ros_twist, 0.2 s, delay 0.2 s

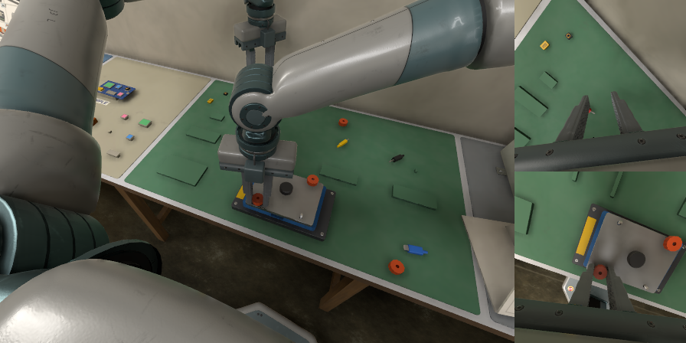R 364 171 57, 0 0 -100, 34 -94 0, 25. L 698 347 105, 0 0 -100, 86 -51 0, 43. Base. Camera 121 38 512, 54 30 -79, 48 -88 0

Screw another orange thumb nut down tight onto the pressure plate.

right_twist: {linear: {x: 0.000, y: 0.000, z: 0.000}, angular: {x: 0.00, y: 0.00, z: -2.11}}
right_gripper: {position: 0.019}
left_twist: {linear: {x: 0.000, y: 0.000, z: 0.000}, angular: {x: 0.00, y: 0.00, z: 0.00}}
left_gripper: {position: 0.043}
cmd_vel: {linear: {x: 0.000, y: 0.000}, angular: {z: 0.00}}
